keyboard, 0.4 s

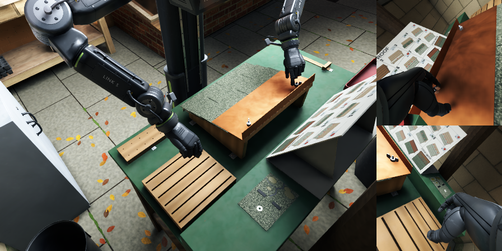R -45 624 429, 0 100 1, 84 0 -54, 29, tips 12 10 104, 13 68 105, 5 36 62, -8 34 56, -18 33 50. L 351 664 777, 12 98 -15, -6 16 99, 27, tips 13 -13 104, 13 -68 105, 5 -36 62, -8 -34 55, -18 -32 50. Base. Camera 1625, -6 76 65, 100 8 0

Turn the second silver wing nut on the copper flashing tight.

L> d20 r1 w12 i1 e1 x2 index 0 2 0
